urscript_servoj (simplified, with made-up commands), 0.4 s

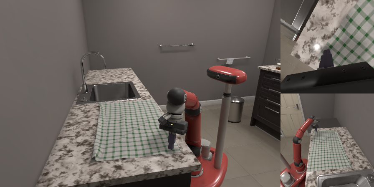R joints -7 11 -3 56 0 102 2, 515 39 934, 19 1 -98, 4 -100 0, 0. Torso joints 183. Camera 1134 317 1415, -77 -54 -33, -57 82 -3
servoj([-0.1251, 0.1904, -0.0518, 0.9752, 0.0041, 1.7790, 0.0328])
rq_move(255)
set_torso([0.183])

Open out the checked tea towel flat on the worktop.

servoj([-0.1241, 0.1853, -0.0518, 0.9816, 0.0057, 1.7757, 0.0318])
rq_move(254)
